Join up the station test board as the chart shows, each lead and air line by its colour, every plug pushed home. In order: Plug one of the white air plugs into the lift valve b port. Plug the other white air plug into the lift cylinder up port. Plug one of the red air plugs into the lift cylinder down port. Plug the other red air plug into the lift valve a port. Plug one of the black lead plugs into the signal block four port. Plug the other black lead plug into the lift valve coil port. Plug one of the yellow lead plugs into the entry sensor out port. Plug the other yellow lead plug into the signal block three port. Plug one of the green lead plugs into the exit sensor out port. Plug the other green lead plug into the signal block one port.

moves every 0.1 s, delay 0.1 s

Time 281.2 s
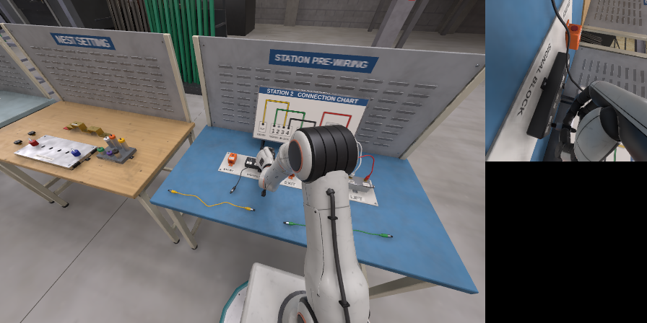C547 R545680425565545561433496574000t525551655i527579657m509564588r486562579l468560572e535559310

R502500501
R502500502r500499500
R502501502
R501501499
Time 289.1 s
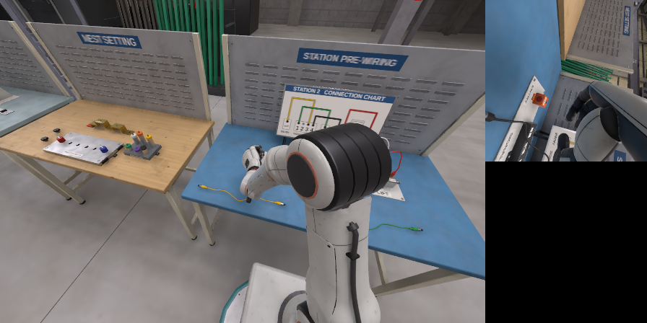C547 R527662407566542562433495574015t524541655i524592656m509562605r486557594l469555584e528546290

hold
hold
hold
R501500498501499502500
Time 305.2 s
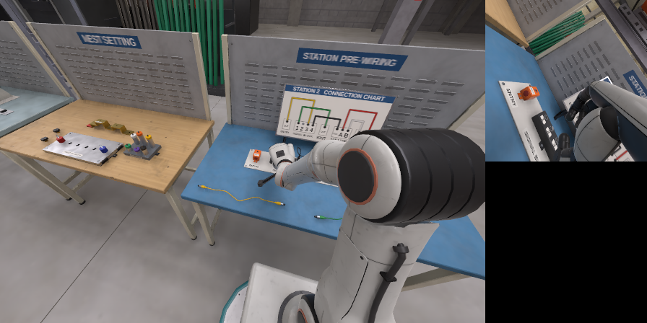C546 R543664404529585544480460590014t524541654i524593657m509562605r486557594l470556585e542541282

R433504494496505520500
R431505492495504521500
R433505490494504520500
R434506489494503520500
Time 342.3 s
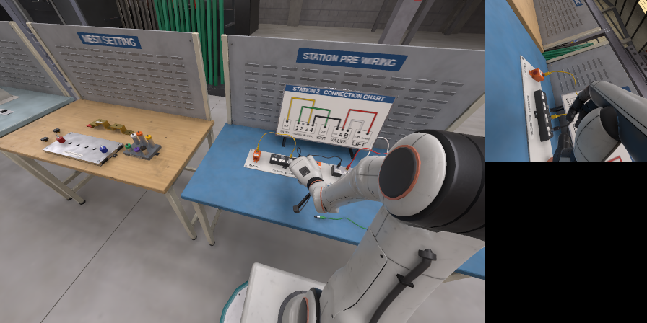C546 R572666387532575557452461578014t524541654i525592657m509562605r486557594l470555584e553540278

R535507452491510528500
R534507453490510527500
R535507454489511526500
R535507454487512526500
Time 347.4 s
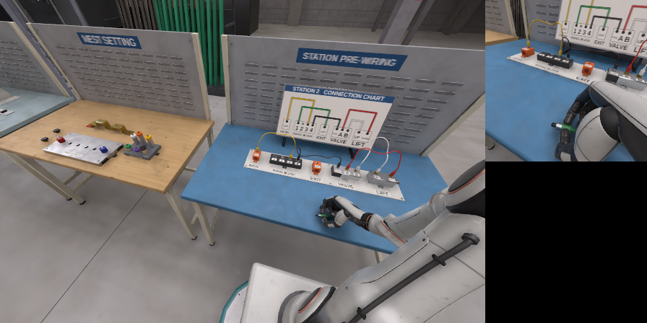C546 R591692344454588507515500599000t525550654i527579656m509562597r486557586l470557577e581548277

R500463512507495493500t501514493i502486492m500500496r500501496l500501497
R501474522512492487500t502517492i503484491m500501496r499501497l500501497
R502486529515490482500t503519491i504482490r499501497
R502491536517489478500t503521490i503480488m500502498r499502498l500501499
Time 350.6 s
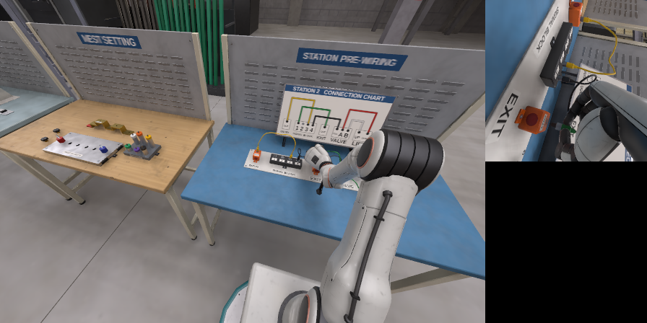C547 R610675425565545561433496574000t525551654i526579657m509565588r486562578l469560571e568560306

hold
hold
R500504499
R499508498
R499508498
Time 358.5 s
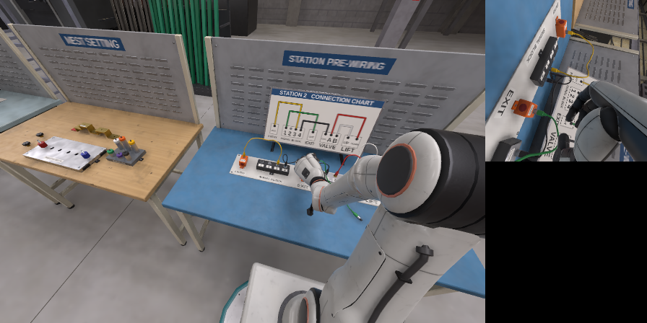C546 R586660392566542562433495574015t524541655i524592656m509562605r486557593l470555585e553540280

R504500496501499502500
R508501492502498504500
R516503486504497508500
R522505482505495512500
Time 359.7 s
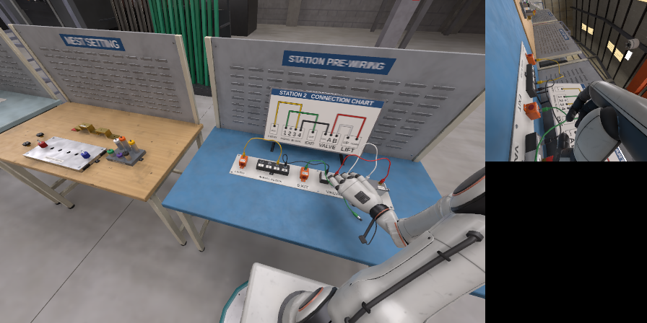C546 R611667370508558581427448544015t524541655i524592656m509562605r486557593l470555585e588553279

R525506483492477502500
R522505485490477498500
R521504487487476495500
R519503489484476493500
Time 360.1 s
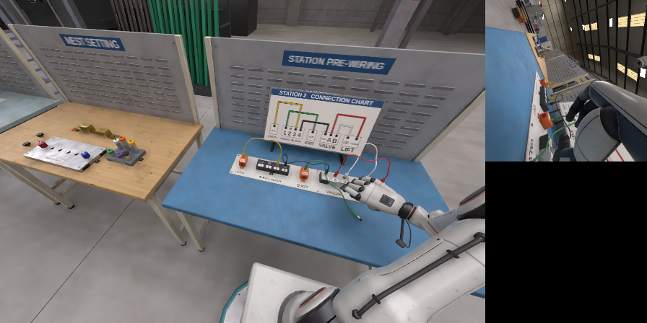C546 R620670362479567571416450522015t524541655i524592656m509562605r486557593l470555585e601564280

R518503490481475490500
R518503490479475487500
R517504492475475484500
R514506494471474481500
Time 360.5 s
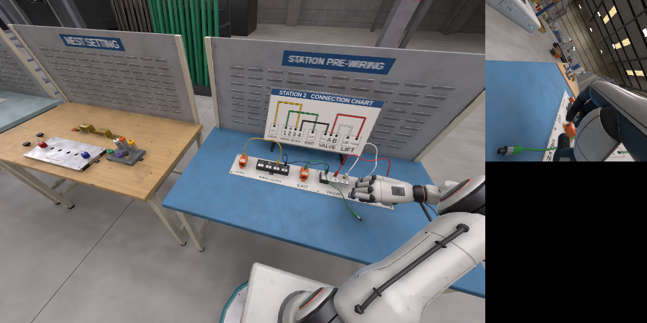C546 R627673356470586540406467500015t524541655i524592656m509562605r486557593l470555585e605571287

R507512499469474480500
R500519504468475479500
R495523507468476478500
R493524508470478477500
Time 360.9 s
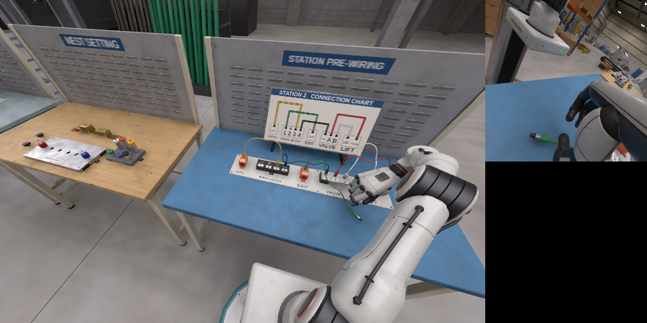C546 R631681352490599488404488474015t524541655i524592656m509562605r486557593l470555585e601583303

R494519506477482480500
R495513504484487485500
R497505502492494491500
hold
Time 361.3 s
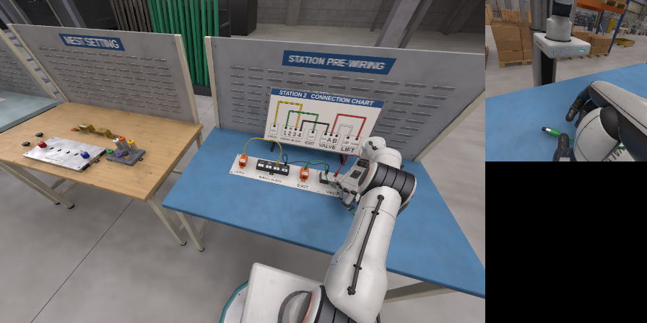C547 R631688353520589459411499454015t524541655i524592656m509562605r486557594l470555585e592596318

R499499500500499499500
R499500500
R499501499
R501504495
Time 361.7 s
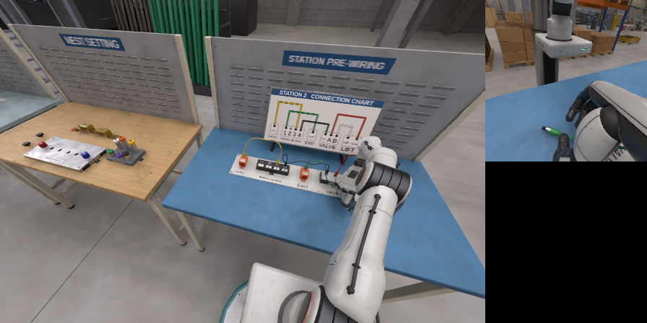C547 R631688353522588458412500453015t524541655i524592656m509562605r486557594l470555585e590596320

R503509490501501501500
R504515485
R505519483
R503519488
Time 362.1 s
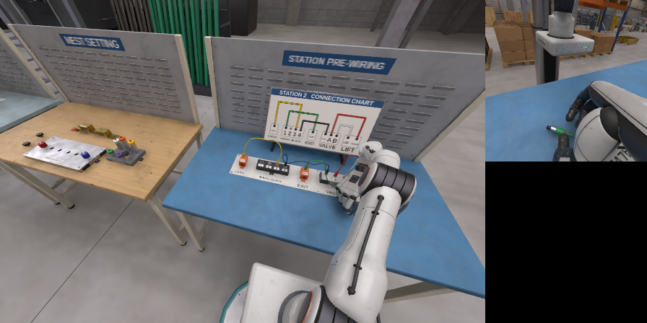C547 R633693349521589459411500454015t524541655i524592656m509562605r486557594l470555585e592596318

R501515495
R499507499
hold
R499501499
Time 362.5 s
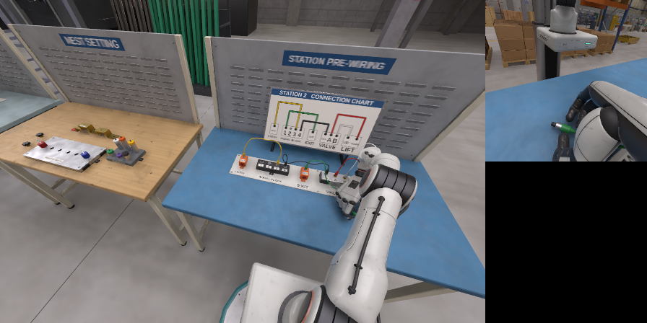C547 R634698347521589459411500454014t525541654i524592656m509562605r486557594l470555585e593597318

hold
R499501499500500501500t499501501i500499501
Rt499504501i500496501
R499502499
Rt499504500i500495500
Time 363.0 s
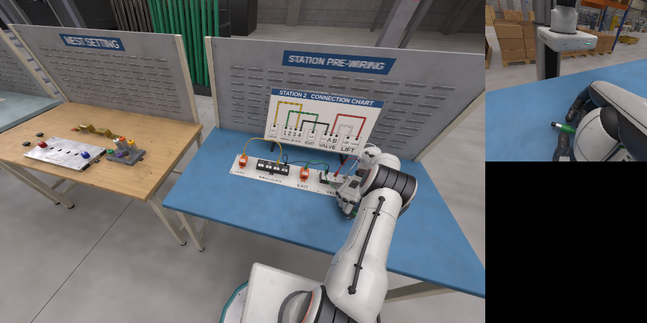C546 R634698347521589459411500454011t525543655i525589657m509562605r486557594l470555585e593597318

Ri500495500
Rt499502500i501495500
Rt499503500i501495500
Rt499503500i501495500
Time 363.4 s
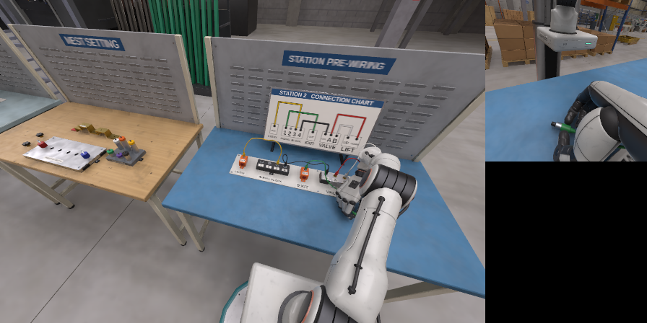C547 R634698347521589459411500454005t526546654i526583656m509562605r486557594l470555585e593597318

Rt499503500i500496500
Rt499499500i499500500
Rt500506498i501494497m500500499r500500499l500500499
Rt501514494i503486492m500500495r500500496l501500496
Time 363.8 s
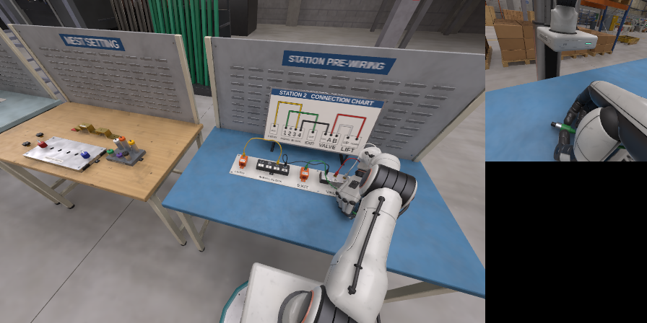C546 R634698347521589459411500454002t526548654i526580656m509562605r486557593l470555584e593597318

R499500499t501522490i504479488r500500496l501501496
R499494499t501521490m500500495r500500496l501501496
R499485499m500500496r500500496l501501496
R500471499t501518492i502483490m500500496r500501496
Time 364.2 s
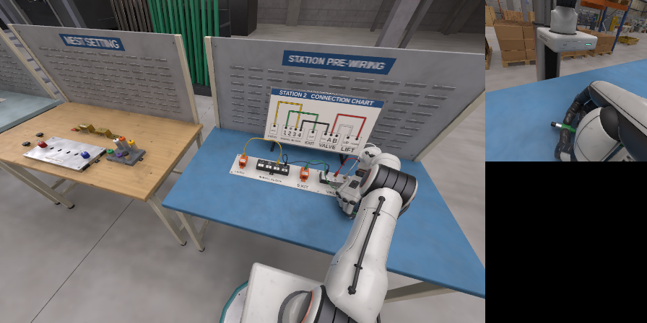C547 R633697346521589459411499454000t525550653i527578656m509562599r486557588l470556580e593597318

R498460500t501513494i501487493m500500496r500501496l500501497
R489458505505502505500t501514493i501486492m500500496r500501496l500501497
R477461513511503512500t502517492i501484491m500500496r500501496l500501497
R463473521518505519500t502519491i503482489m500500496r500501496l500501497
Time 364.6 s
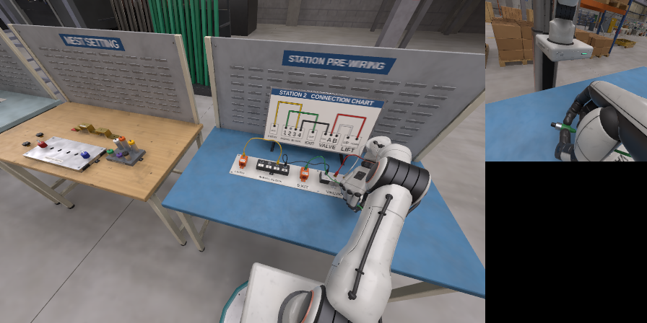C547 R630681349516592464411498455000t525550654i528578656m509562593r486558583l470558575e591587315

R451484528523508524500t502521489i502480487m500501497r499501497
R446491530524510526500m500502498r499502498l500501498
R443493532525511528500i503480488l500501499
R443494532524512527500r500502499
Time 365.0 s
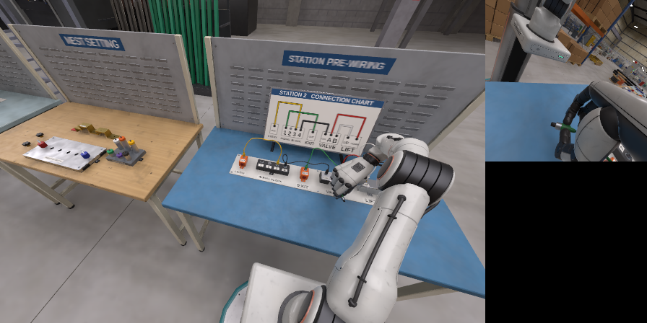C547 R608675363482598497410482461000t525550654i528578656m509564589r486560580l469559572e589577309

R443495533523515527500
R443495534523518527500
R443496535522520526500
R443496536520523523500
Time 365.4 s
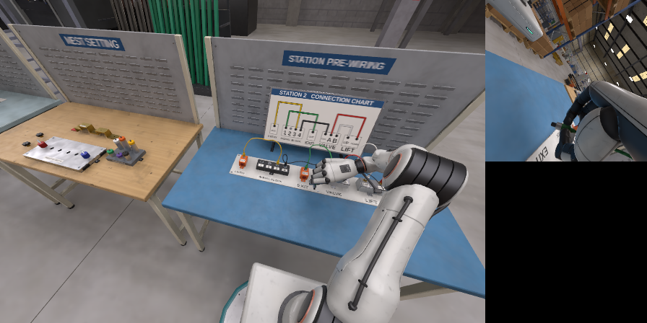C547 R582672380452580535413460472000t525550654i526578656m509564589r486561579l469560572e589572306

R442496538519526521500t503522489i504479487
R443495539517529516500
R445495539515530510500
R449495536513529503500
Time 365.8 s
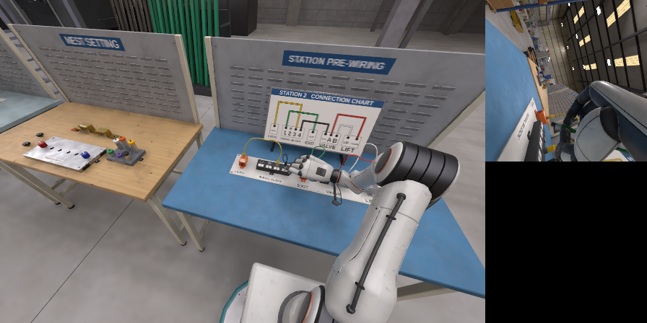C547 R557669399456554572418443492000t525551654i527578656m509564589r486561579l469560572e583569307

R454495534511528497500
R460495531510526492500
R465497528508526488500
R470498524505525485500
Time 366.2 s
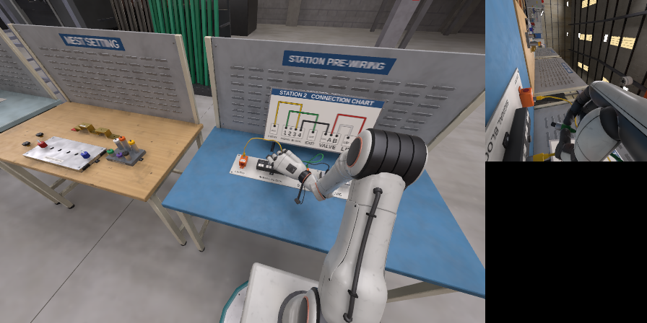C547 R541667415492543590416449518000t525551654i527578656m509564589r486561579l469560572e565561309

R474498517502524484500
R475497513500523483500
R477498505497521483500
R477499499494520484500
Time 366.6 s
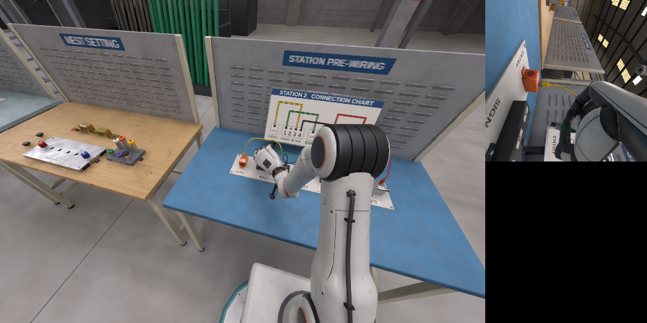C547 R532666423533539586417468546000t525551654i527578656m509564589r486561579l469560572e545556307

R478499492491519487500
R480500488489517490500
R485503493490514494500
R493509503491510498500
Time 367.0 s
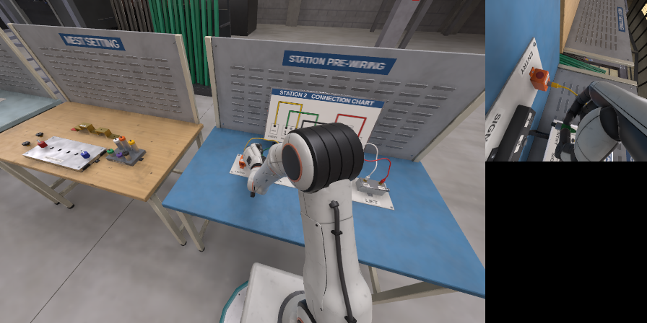C546 R525667420560541569428490569000t525551654i527578656m509564589r486561579l469560572e529553301

R503515514494505499500
R510518521
R512516520
R510512515500500501500
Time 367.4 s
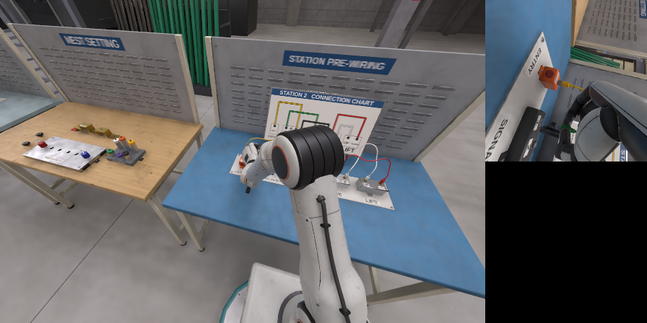C547 R527674426566545561433497574000t525551654i527578656m509564589r486561579l469560572e526557305

R505506508
hold
Rt502521490i504479488
Rt502517492i503483491m500500499r499501499
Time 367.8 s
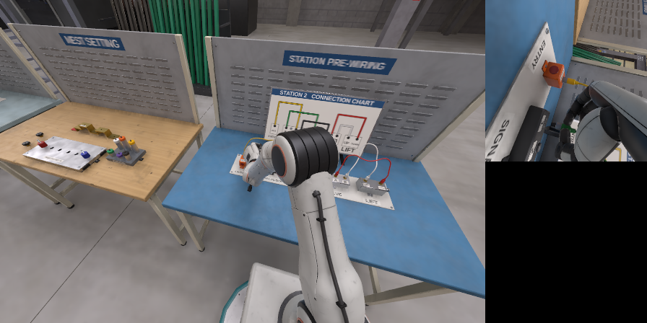C547 R529677430565545561434496575000t525551654i527578656m509564589r486561579l469560572e527560310

Rt501513495i502487494m500501497r499501498l500501499
Rt501510496i502490495m500501498
R501501499i502489494r500500499l501500500
R502506498m500499501r500500501
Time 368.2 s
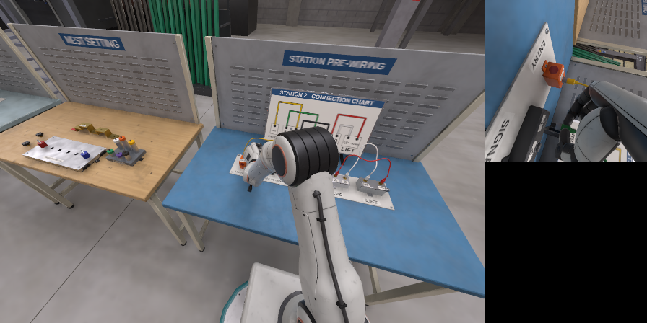C547 R529677430565545561433496574000t525550654i526579657m509565587r485562578l468561571e527560310

R502509498
R502507499
R501503500
R501501500
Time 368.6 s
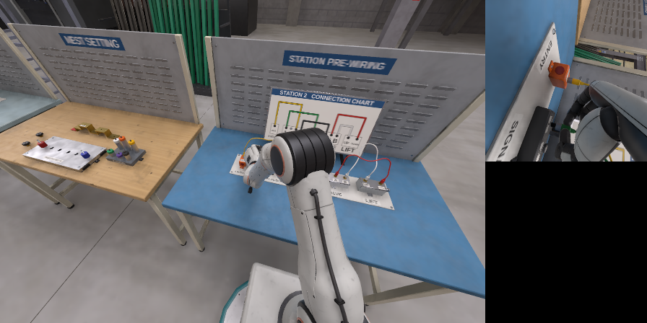C547 R529680430565545561433496574000t525550654i526579657m509564588r486561579l469560572e527562311

R501500501
R502500502
hold
R501501498t501511495i502489494m500500501l500499501
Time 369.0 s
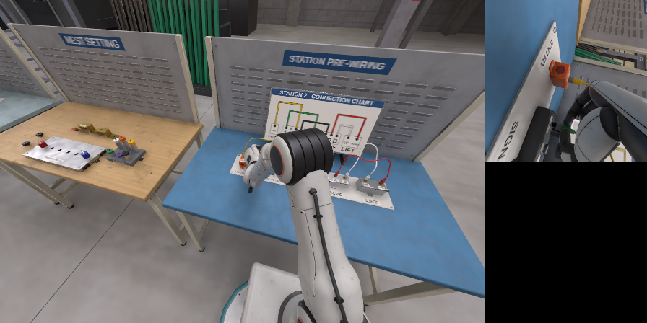C547 R529681431565545561433496574000t524550654i526578657m509564588r486561579l469560572e527563312

R500501497t502514494i503487492
R500501497t502516493i503484491
Rt503518491i504482489l501500500
Rt503520490i504480488
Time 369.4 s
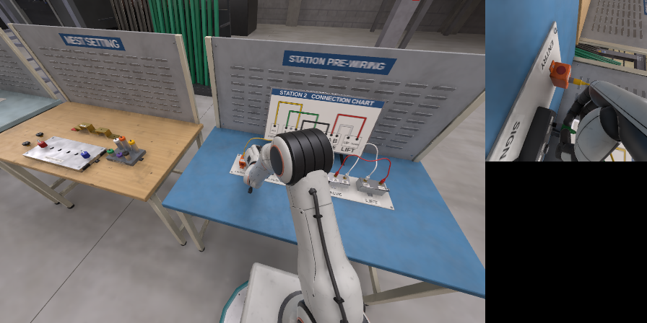C547 R529681430565545561433496574000t524551654i526578657m509564589r485562579l468559572e526563312

Rt503522489i505478486
R500501498501500499500
R499502497503500498500
R499503496504500497500
R499504496
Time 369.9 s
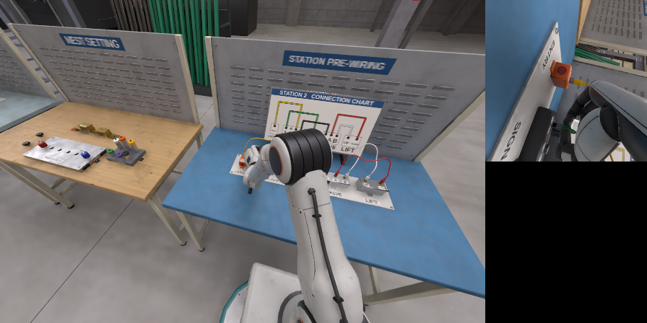C547 R529681430566543562433495574000t524551654i526578657m509564589r485562579l468559572e526564313

R500506497
R501507497
R501509496
R501510496
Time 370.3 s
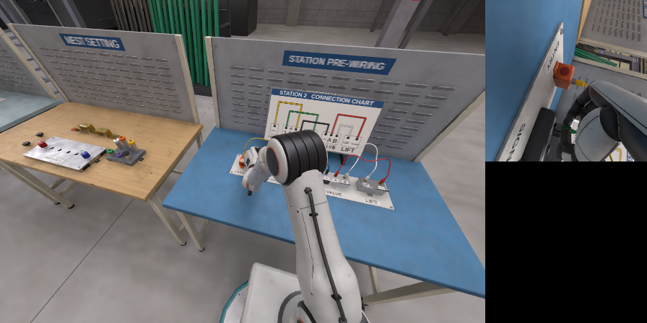C546 R529682430567540563433495574000t523551654i526578657m509564589r485562579l468559572e525565314

R502511496
hold
hold
R501502498
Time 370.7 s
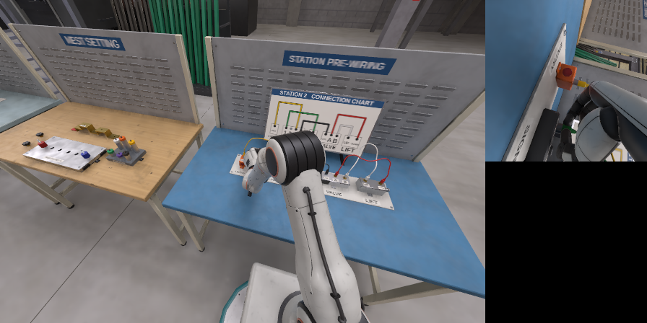C546 R529683430567540563433494574000t523551654i526578657m509564589r485562579l468559572e525566315

R501497499
R501496499
hold
Rt504520490i504480487
